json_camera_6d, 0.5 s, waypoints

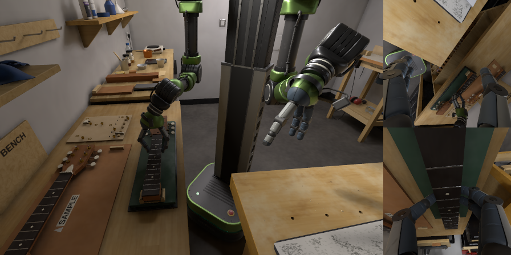R -146 85 754, 5 97 25, 100 -7 6, 39, tips 0 -27 144, 12 29 146, -12 29 146. L 231 22 469, -22 89 40, -78 8 -62, 126, tips 0 75 145, 12 -74 147, -12 -74 147. Base. Camera 557, -2 -83 -56
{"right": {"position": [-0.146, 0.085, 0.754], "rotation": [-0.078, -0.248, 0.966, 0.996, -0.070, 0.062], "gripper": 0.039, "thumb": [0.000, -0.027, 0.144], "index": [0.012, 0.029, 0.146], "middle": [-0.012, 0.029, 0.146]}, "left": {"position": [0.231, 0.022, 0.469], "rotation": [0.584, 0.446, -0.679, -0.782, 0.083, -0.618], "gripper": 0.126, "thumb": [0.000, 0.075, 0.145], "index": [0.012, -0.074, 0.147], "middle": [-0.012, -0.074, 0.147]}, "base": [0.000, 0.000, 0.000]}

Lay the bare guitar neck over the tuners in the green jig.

{"right": {"position": [-0.146, 0.095, 0.760], "rotation": [-0.078, -0.248, 0.966, 0.996, -0.070, 0.062], "gripper": 0.025, "thumb": [0.000, 0.006, 0.128], "index": [0.012, 0.000, 0.136], "middle": [-0.012, -0.001, 0.136]}, "left": {"position": [0.231, 0.021, 0.470], "rotation": [0.581, 0.445, -0.681, -0.786, 0.090, -0.612], "gripper": 0.126, "thumb": [0.000, 0.075, 0.145], "index": [0.012, -0.074, 0.147], "middle": [-0.012, -0.074, 0.147]}, "base": [0.000, 0.000, 0.000]}
